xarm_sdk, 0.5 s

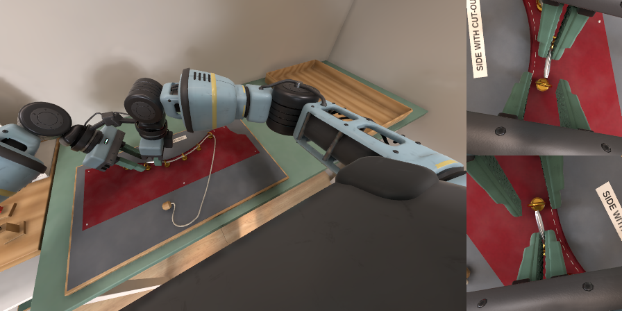R 559 43 52, 7 25 -97, 95 -32 -1, 5. L 574 90 53, -18 -51 -84, -94 33 0, 32. Base. Camera 208 -34 447, 53 -28 -80, -46 -89 0
right.set_servo_cartesian([558.9, 42.6, 51.9, -179.3, -14.8, 71.4])
right.set_gripper_position(41)
left.set_servo_cartesian([574.4, 89.8, 52.8, -179.8, -33.0, -109.3])
left.set_gripper_position(249)
base.move(0.0, 0.0, 0.0)

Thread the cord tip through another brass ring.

right.set_servo_cartesian([561.6, 57.2, 39.4, -179.3, -13.0, 67.8])
right.set_gripper_position(2)
left.set_servo_cartesian([579.5, 101.9, 36.9, -179.9, -33.0, -112.6])
left.set_gripper_position(188)
base.move(0.0, 0.1, 0.0)
